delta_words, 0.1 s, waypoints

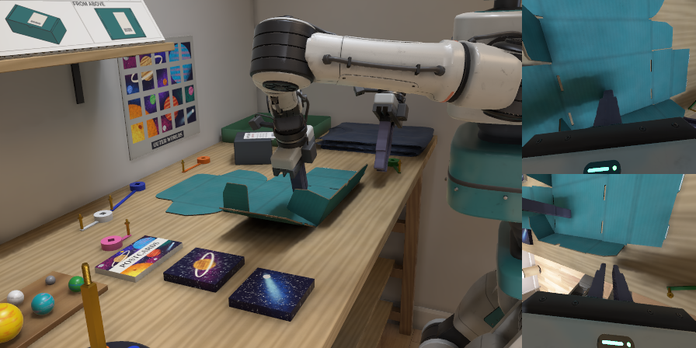R 283 361 1156, -22 87 -45, 43 50 75, 16. L 79 401 1037, 15 94 32, 43 -35 83, 0. Base. Camera 1216, -1 31 95, 100 4 0

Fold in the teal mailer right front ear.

R down 2 away 3 ccw 2 tipleft 1 L right 3 down 17 near 2 tipnear 1 tipright 1 open 1 B500500500
